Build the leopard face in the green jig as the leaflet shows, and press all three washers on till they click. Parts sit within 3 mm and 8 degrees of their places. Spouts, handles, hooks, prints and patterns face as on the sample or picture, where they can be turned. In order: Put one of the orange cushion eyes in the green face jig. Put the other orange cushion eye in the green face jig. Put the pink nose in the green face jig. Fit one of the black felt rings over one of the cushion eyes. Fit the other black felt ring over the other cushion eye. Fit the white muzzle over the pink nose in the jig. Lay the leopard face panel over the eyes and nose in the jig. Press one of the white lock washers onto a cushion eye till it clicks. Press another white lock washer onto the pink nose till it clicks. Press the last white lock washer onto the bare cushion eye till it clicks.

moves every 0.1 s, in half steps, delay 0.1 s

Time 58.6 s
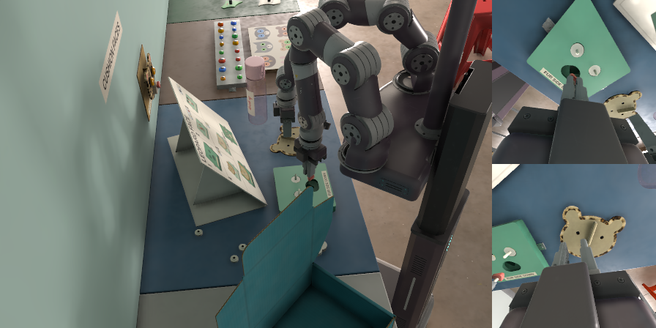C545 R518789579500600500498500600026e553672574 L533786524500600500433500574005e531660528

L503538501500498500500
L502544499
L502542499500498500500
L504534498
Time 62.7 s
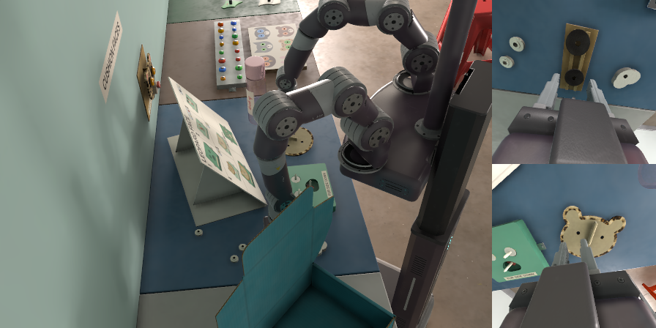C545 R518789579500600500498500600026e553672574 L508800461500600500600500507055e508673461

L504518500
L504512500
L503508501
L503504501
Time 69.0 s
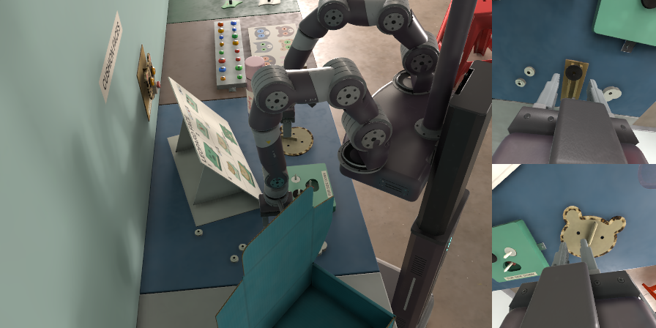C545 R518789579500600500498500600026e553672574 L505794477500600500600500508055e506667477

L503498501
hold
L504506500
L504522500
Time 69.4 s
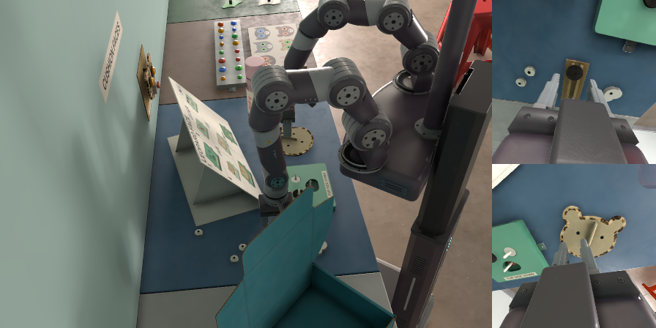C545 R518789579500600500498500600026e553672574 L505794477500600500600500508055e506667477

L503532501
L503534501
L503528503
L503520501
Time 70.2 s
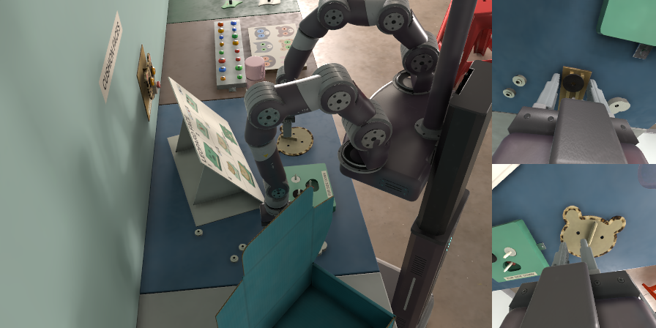C545 R518789579500600500498500600026e553672574 L506805477500600500600500508055e501678477

hold
L502498499500502500482
hold
hold
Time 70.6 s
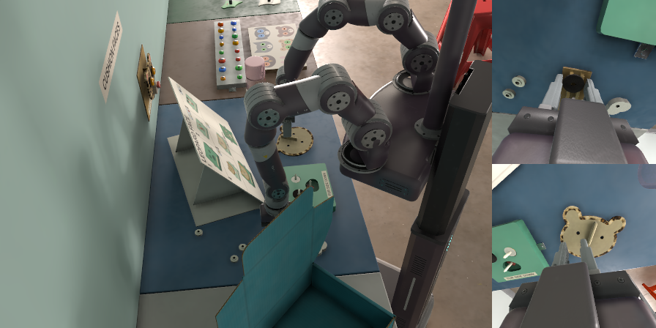C545 R518789579500600500498500600026e553672574 L506806477500600500600500507038e501679477

hold
L503494501
L503478503501496502500
L505458507500492500500
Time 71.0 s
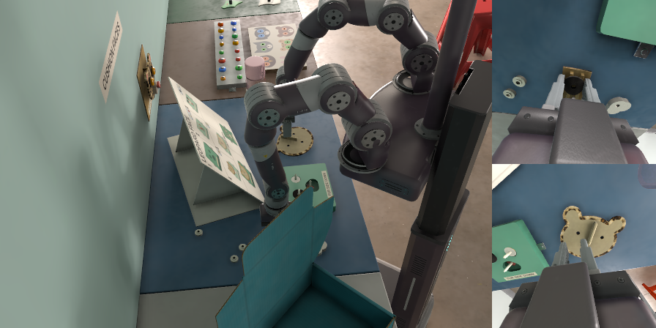C545 R518789579500600500498500600026e553672574 L506805477500600500600500507037e501678477

L511440528500486500500
L520434554500480500500
L528452579500476500500
L533476597502474499500
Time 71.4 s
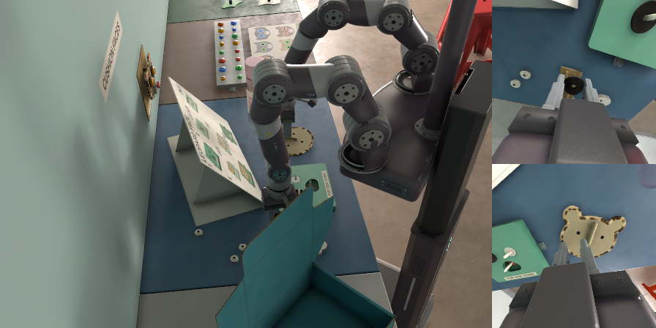C545 R518789579500600500498500600026e553672574 L508792485499600500598501520037e506667484

L536490602502474499500
L537496604502472499500
L538500603502472499500
L538500603502474499500
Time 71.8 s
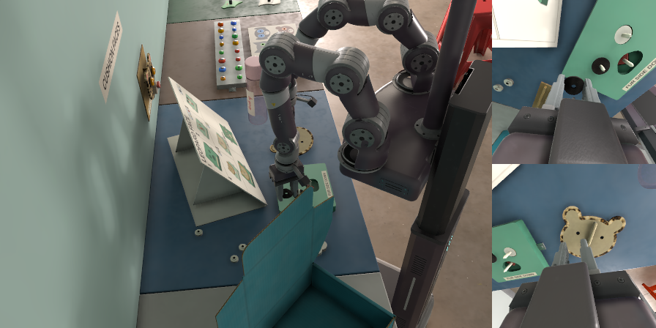C545 R518789579500600500498500600026e553672574 L514790505500600499593501537037e512664507

L538498603502474499500
L533498597504476498500
L526500574504482498500
L517500545502488499500
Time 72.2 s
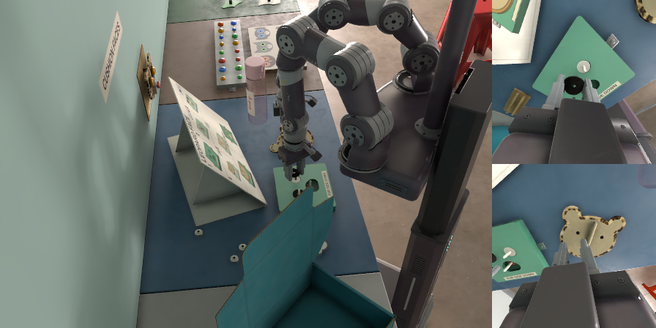C545 R518789579500600500498500600026e553672574 L522790529500600499583501556037e524664526

L508500520
L502500506
hold
hold
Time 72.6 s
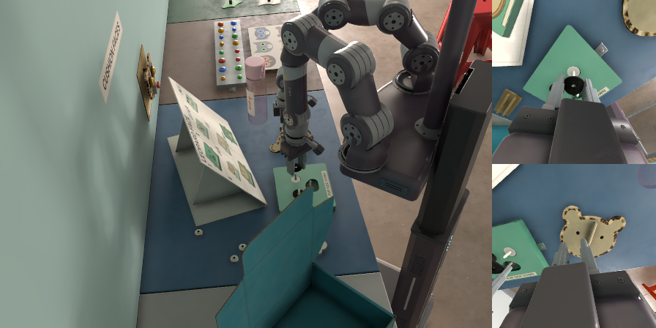C545 R518789579500600500498500600026e553672574 L523791533500600500581500559037e527664530

hold
L502518499
L502536499
L502534499
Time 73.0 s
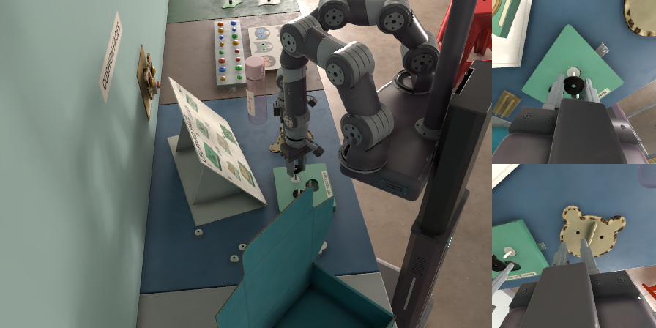C545 R518789579500600500498500600026e553672574 L523792533500600500581500559037e526666531

L502522499
L504518498
L502516499
L502514499
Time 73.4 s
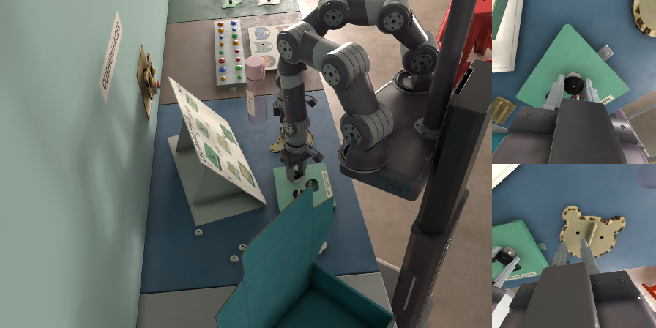C545 R518789579500600500498500600026e553672574 L523799533500600500581500559037e524672533

L502510499
L502506499
hold
hold
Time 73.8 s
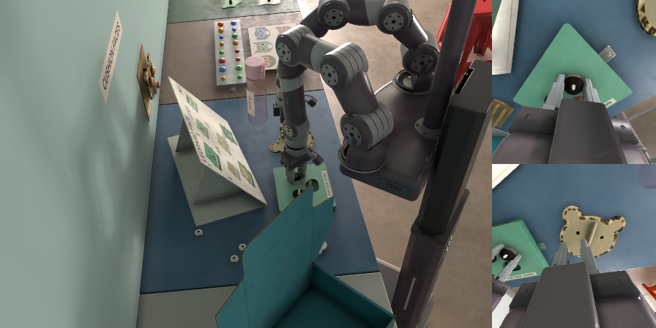C545 R518789579500600500498500600026e553672574 L523802533500600500581500559037e523675534

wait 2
L502498499501500502511
hold
L502498499500500500500
hold
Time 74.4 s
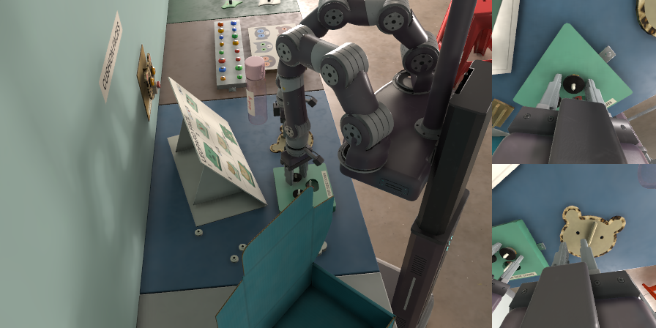C545 R518789579500600500498500600026e553672574 L523801533499600500581500559048e523675534

L502496499
L502482499
L502464499500500500523
L501450493
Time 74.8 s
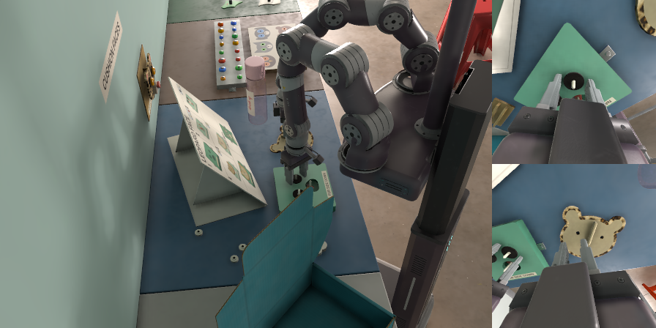C545 R518789579500600500498500600026e553672574 L523800533500600500581500559048e524673534

L501446480
L496464450500498500500
L492486419
L491500404500498500500
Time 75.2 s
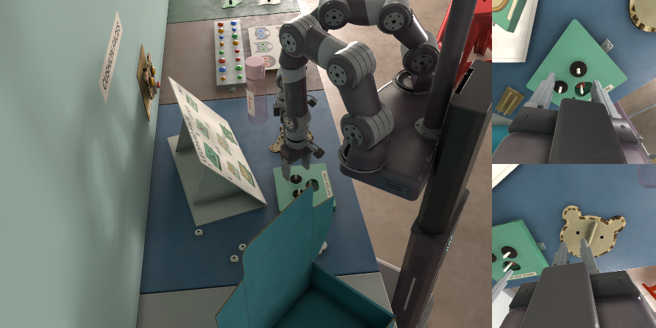C545 R518789579500600500498500600026e553672574 L523790528500600500581500559071e525663526

L491508400498496501500
L495512398498496501500
L502510400498494501500
L514508399498494501500
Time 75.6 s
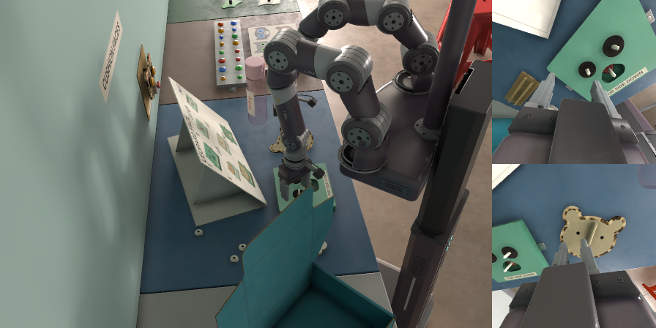C545 R518789579500600500498500600026e553672574 L521791506500600501579499561071e514665509

L527508402498492501500
L536506405496492502500
L544504408496490502500
L548502411496490502500
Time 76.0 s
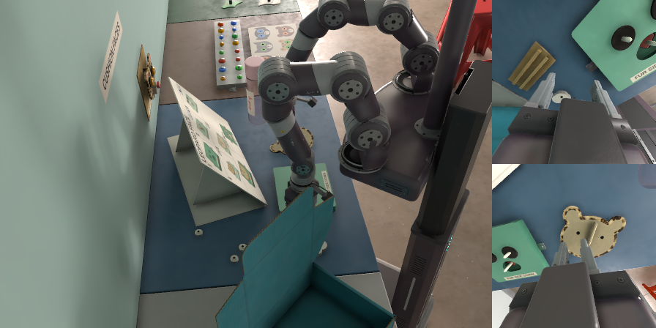C545 R518789579500600500498500600026e553672574 L525793488500600502576499565071e509669484

L547502420496490502500
L538500439497492499500
L526500463497494499500
L513500484
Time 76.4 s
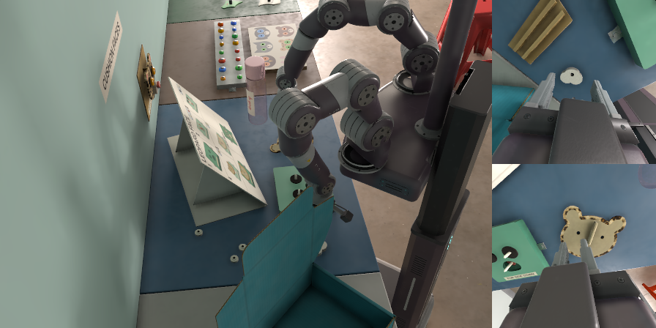C545 R518788579500600500498500600026e553672574 L535794468500600501571499570071e518670457

hold
L502498499
hold
L504502498
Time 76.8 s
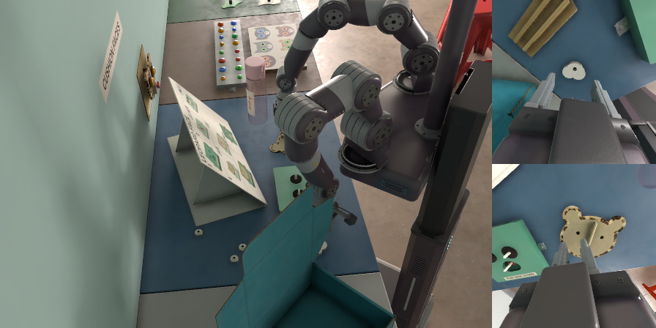C545 R518789579500600500498500600026e553672574 L536794466500600500570500571071e520670454

L504518500500502500500
L503534501
L503540501500502500500
L503540503500502500500
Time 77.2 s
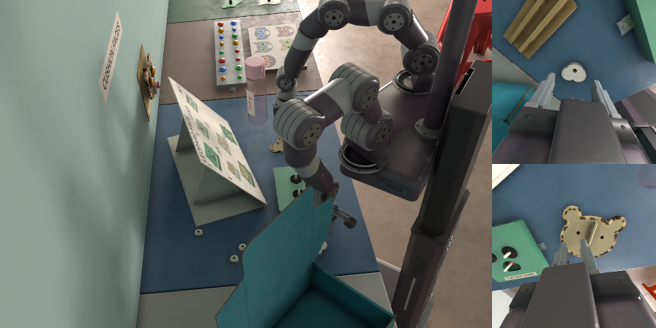C545 R518789579500600500498500600026e553672574 L536798466500600500571500571071e518675453

L503530503
L503518501
L502512499
L504510500
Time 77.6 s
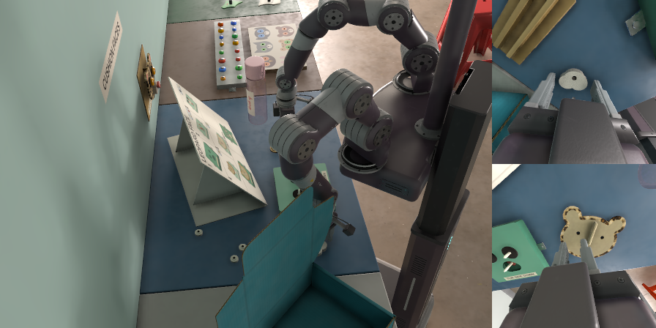C545 R518789579500600500498500600026e553672574 L536805466500600500572500570071e516683452

hold
hold
L500498500500500500482
hold
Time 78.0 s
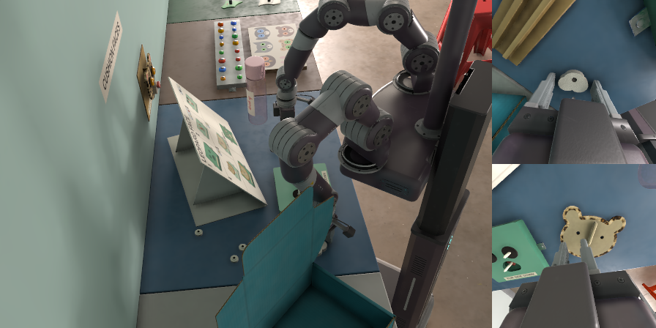C545 R518789579500600500498500600026e553672574 L536807466500600500572500570071e516685451

hold
hold
hold
hold
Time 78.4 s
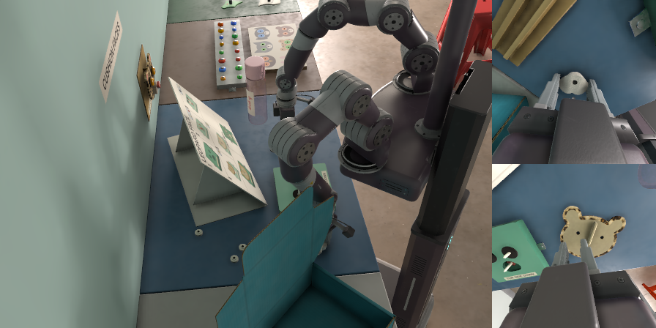C545 R518789579500600500498500600026e553672574 L536807466500600500572500570053e516685452

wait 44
L503496501
L503486501
L500472504498496501500
L488466524500484500500
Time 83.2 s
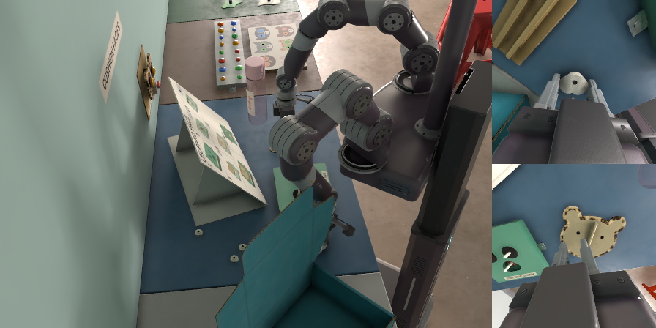C545 R518789579500600500498500600026e553672574 L536806466500600500572500570053e516684452

L473466546500474500500
L461474564500470500500
L453482576501466502500
L457486585503464501500
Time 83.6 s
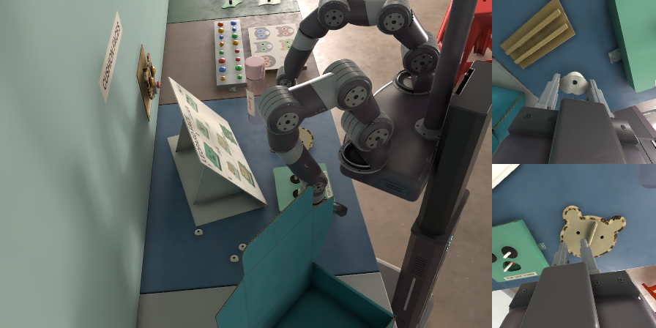C545 R518789579500600500498500600026e553672574 L529799477500600499556501583053e510676469

L468486591503464501500
L490486595503464501500
L509484600503462501500
L529480601502462499500
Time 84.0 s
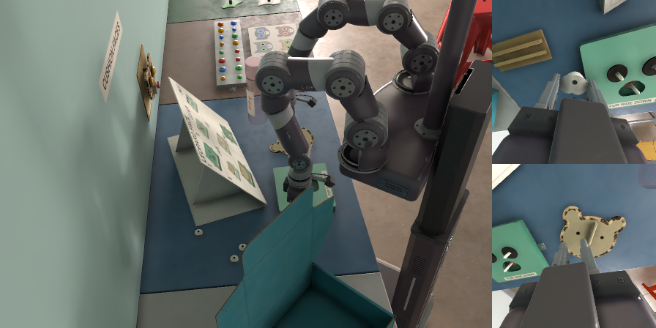C545 R518789579500600500498500600026e553672574 L523796497500600499531501595053e509671498

L541480598504464498500
L550480594504466500500
L553480586502468499500
L542486565502476499500
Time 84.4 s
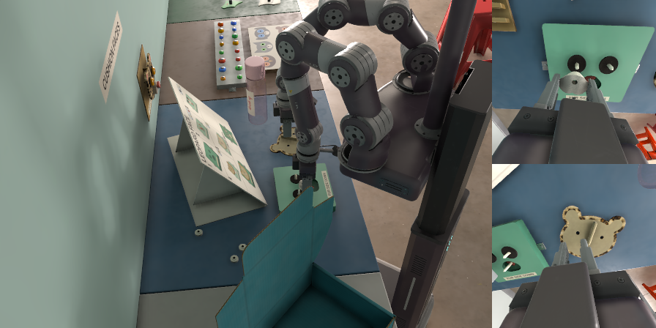C545 R518789579500600500498500600026e553672574 L532792518499600499505501600053e523666523

L526492541504484498500
L513496521
L505498507502498499500
hold
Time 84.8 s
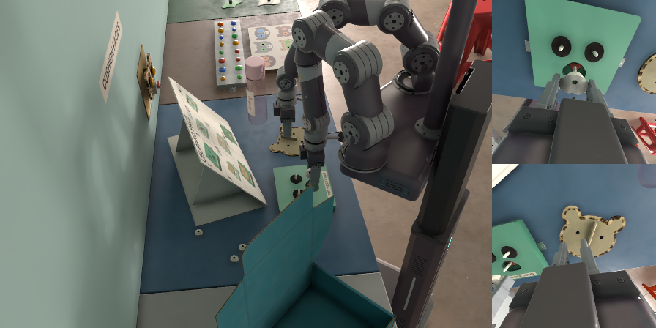C545 R518789579500600500498500600026e553672574 L537790526500600499494501600053e534664531

hold
L501522497502498499500
L499544498
L500540500
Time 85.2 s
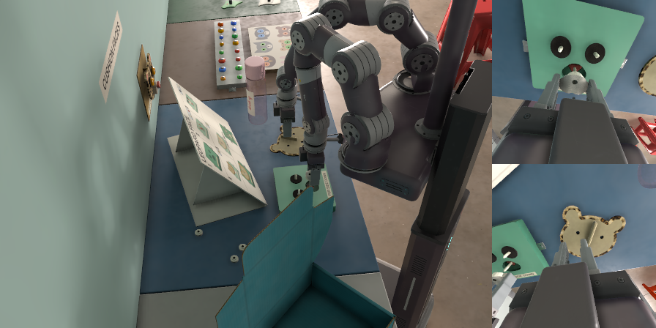C545 R518789579500600500498500600026e553672574 L537794526500600500493500600053e533666532

L500524500
L502516499
L504514498
L502512499
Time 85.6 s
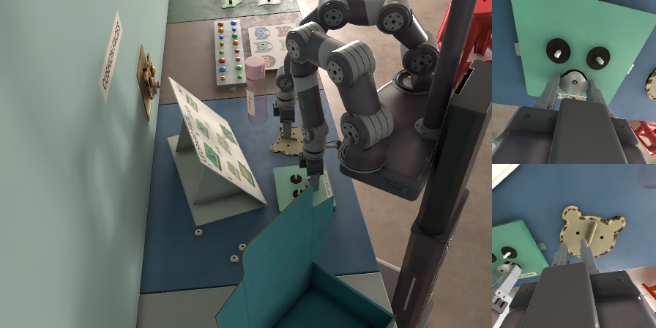C545 R518789579500600500498500600026e553672574 L536800526500600500493500600053e530673535

L502510499
hold
L502500499
hold
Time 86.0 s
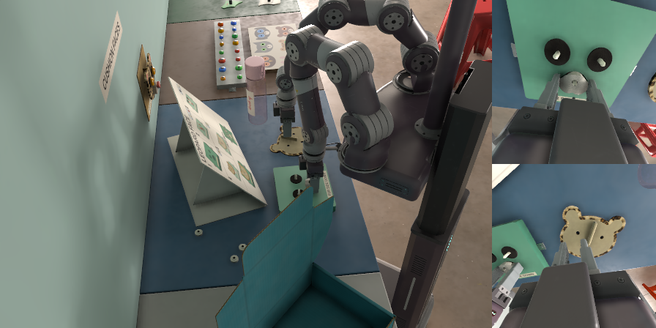C545 R518789579500600500498500600026e553672574 L536801526500600500493500600053e530676536

hold
L502498499500500500511
hold
R503498501 L502496499
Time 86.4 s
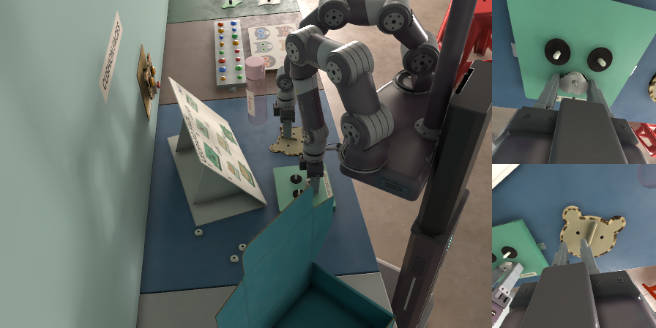C545 R518789579500600500498500600026e553672574 L536801526500600500493500600064e530676536

R503498507500506500500 L502478499
R505498513500514500500 L499458498500500500465
R507498523500524500500 L492450490
R507500532500532500500 L479452476500502500500
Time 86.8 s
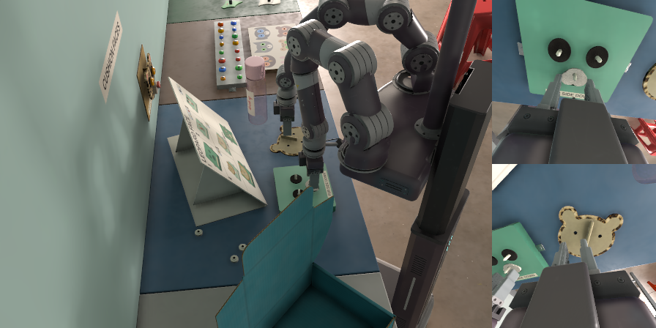C545 R518789582500600500505500600026e553672575 L536795525500600500493500600032e531671534

R506504534500536500500 L456464451498504501500
R506506530502534499500 L432480431498504501500
R505506522502526499500 L422492422498504501500
R504504514500516500500 L422498417498504501500
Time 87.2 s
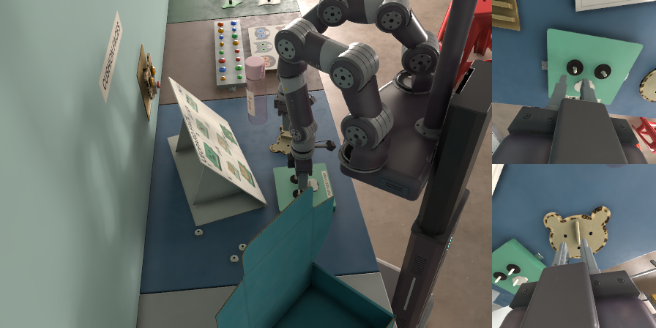C545 R519790589500600500530500595026e553673580 L525789514501600501496499600029e522663519

L424500417499504503500
L425500418499504503500
R504498500 L426498420498504501500
Re502500499 L424498421496504502500e468502427
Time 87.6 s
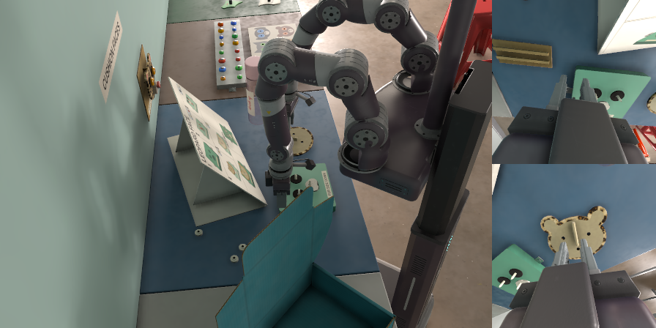C545 R519790590500600500535500594026e553673582 L510789498501600501499499600029e511662497

L422498422496504502500e481506432
L421498420498504501500
L421500420500504500500
L421502418499504503500
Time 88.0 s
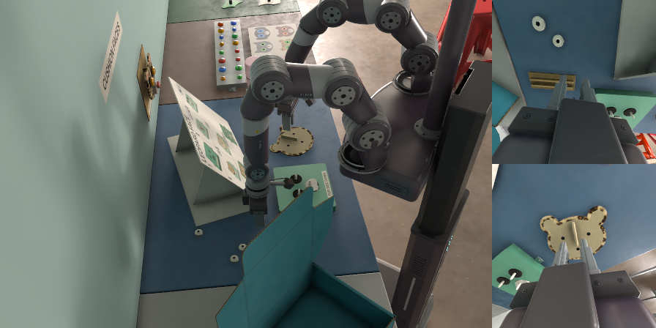C545 R520790590500600500535500594026e554674582 L491789479501600501503499600029e505664482

L428512420499504503500
L433520426498504501500
L449522445498504501500
L468518465
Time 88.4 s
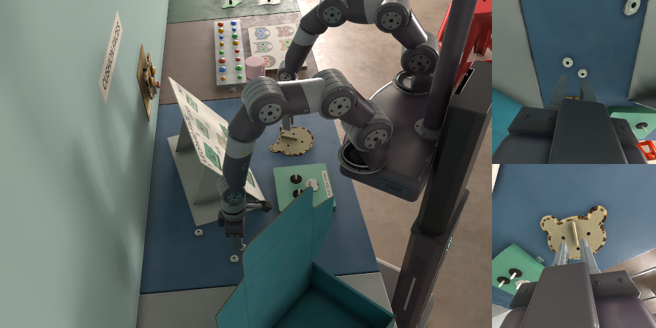C545 R520790590500600500535500594026e554673582 L476793462501600501506499600029e501670470

L486510482
hold
hold
hold
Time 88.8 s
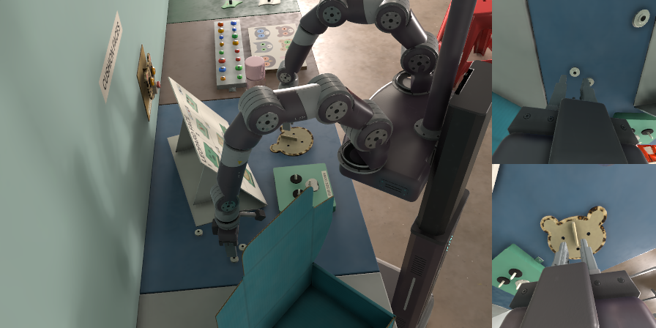C545 R520790590500600500535500594026e554673582 L473795459501600501507499600029e499674467

hold
hold
R503522501
R503546503
R505554502
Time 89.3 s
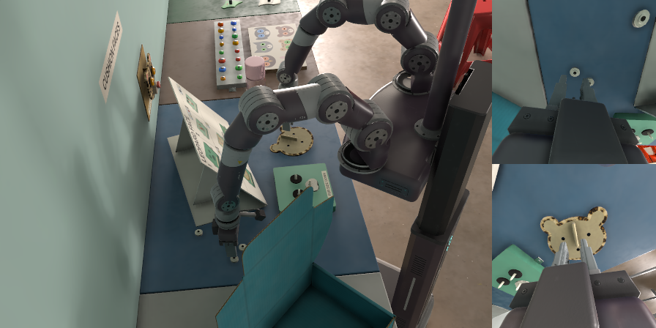C545 R519791590500600500535500594026e553675582 L473795459500600500507500600029e499674467

R503550503501500502500
R504538500
R504522500
R504514500
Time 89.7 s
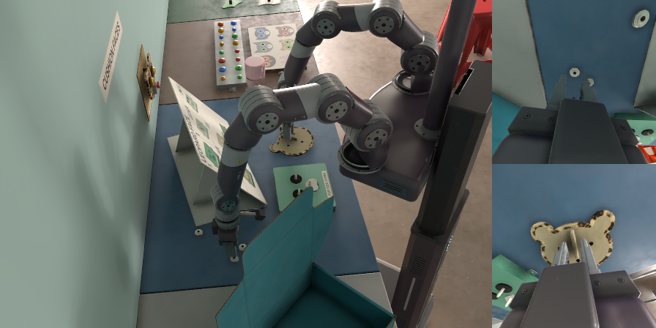C545 R520803591500600500535500594026e550684583 L473795459500600500507500600029e499674467

R503510501
hold
hold
R503498501500500500474
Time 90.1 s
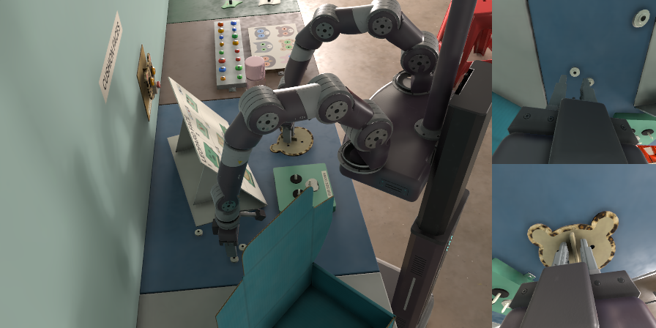C545 R520806591500600500535500594026e550686583 L473795459500600500507500600029e499674467

hold
hold
hold
R502496499
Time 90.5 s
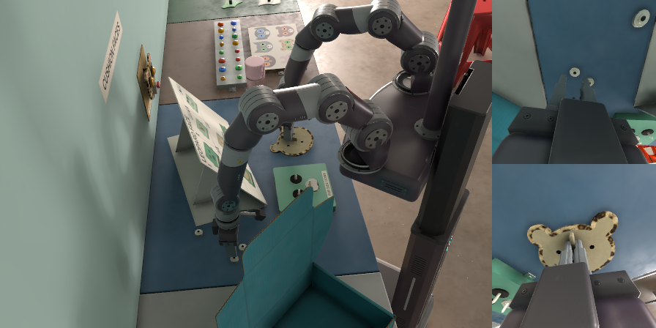C545 R520806591500600500535500594008e550686583 L473795459500600500507500600029e499674467

R502478499
R504454498
R504426488500492500500
R502410473500486500500
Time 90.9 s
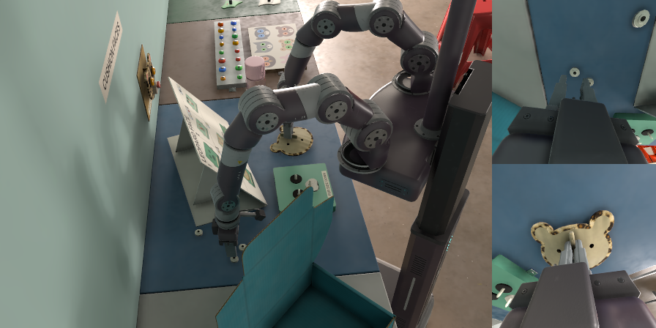C545 R520801590500600500535500594008e551682582 L473795459500600500507500600029e499674467

R504418446500484500500
R504442420499482498500
R503468402499482498500
R503488393499482498500
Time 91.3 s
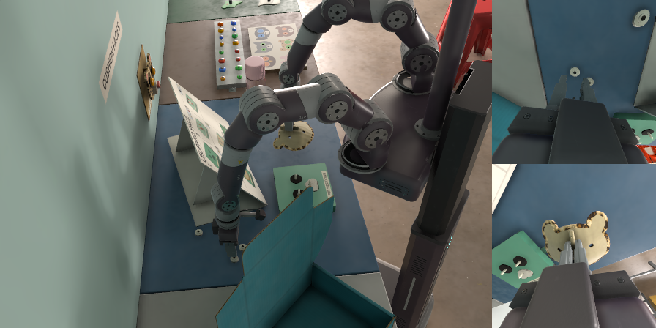C545 R520784579499600501523499597008e556668574 L473795459500600500507500600029e499674467

R503498388497482499500
R503498388498482501500
R504498390498482501500
R504500390498482501500
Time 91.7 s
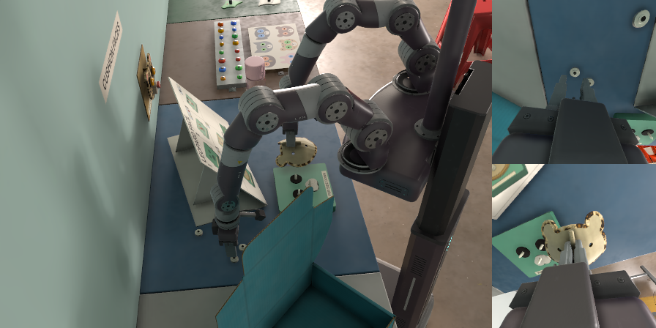C545 R520783555500600501510499599008e556667559 L473795459500600500507500600029e499674467

R502500391497482499500
R502500395497484499500
R503500419498488501500
R502500447498492501500
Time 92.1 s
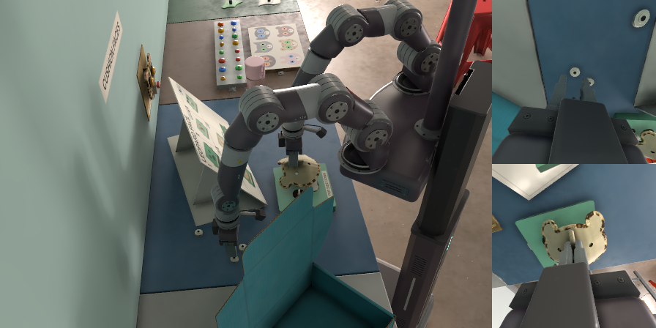C545 R521783532500600501497499600008e558669544 L473795459500600500507500600029e499674467

R503500475498494501500
R504498494498498501500
hold
hold
